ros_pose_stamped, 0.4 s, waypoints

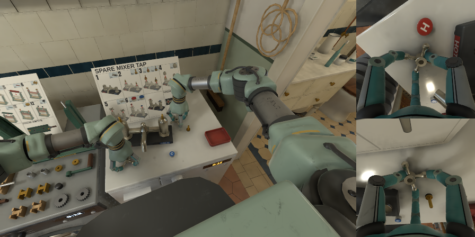R 584 -233 865, 0 0 -100, -66 -75 0, 48, tips 0 -31 146, 28 16 146, -28 16 146. L 448 67 865, 0 0 -100, 100 -2 0, 48, tips 0 30 146, 29 -17 146, -29 -17 146. Base. Head -22 49. Camera 100 -30 1485, 61 -25 -75, -38 -93 0
right_pose: {position: {x: 0.5839, y: -0.2333, z: 0.8648}, orientation: {x: 0.935, y: -0.354, z: 0.001, w: 0.001}}
right_gripper: {position: 0.0480}
right_thumb: {thumb_x: 0.0000, thumb_y: -0.0306, thumb_z: 0.1462}
right_index: {index_x: 0.0284, index_y: 0.0164, index_z: 0.1462}
right_middle: {middle_x: -0.0283, middle_y: 0.0162, middle_z: 0.1463}
left_pose: {position: {x: 0.4478, y: 0.0670, z: 0.8654}, orientation: {x: -0.716, y: -0.698, z: 0.000, w: 0.002}}
left_gripper: {position: 0.0482}
left_thumb: {thumb_x: 0.0000, thumb_y: 0.0298, thumb_z: 0.1463}
left_index: {index_x: 0.0287, index_y: -0.0167, index_z: 0.1459}
left_middle: {middle_x: -0.0287, middle_y: -0.0170, middle_z: 0.1460}
base: {forward: 0.0000, left: 0.0000, turn_left: 0.000}
head: {pan: -0.387, tilt: 0.850}

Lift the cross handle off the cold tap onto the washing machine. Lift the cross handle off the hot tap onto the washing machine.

right_pose: {position: {x: 0.5843, y: -0.2335, z: 0.8648}, orientation: {x: 0.938, y: -0.346, z: 0.000, w: 0.001}}
right_gripper: {position: 0.0531}
right_thumb: {thumb_x: 0.0000, thumb_y: -0.0339, thumb_z: 0.1463}
right_index: {index_x: 0.0313, index_y: 0.0179, index_z: 0.1463}
right_middle: {middle_x: -0.0306, middle_y: 0.0179, middle_z: 0.1465}
left_pose: {position: {x: 0.4475, y: 0.0668, z: 0.8654}, orientation: {x: -0.710, y: -0.704, z: 0.000, w: 0.003}}
left_gripper: {position: 0.0538}
left_thumb: {thumb_x: 0.0000, thumb_y: 0.0332, thumb_z: 0.1464}
left_index: {index_x: 0.0317, index_y: -0.0181, index_z: 0.1461}
left_middle: {middle_x: -0.0318, middle_y: -0.0187, middle_z: 0.1461}
head: {pan: -0.386, tilt: 0.849}
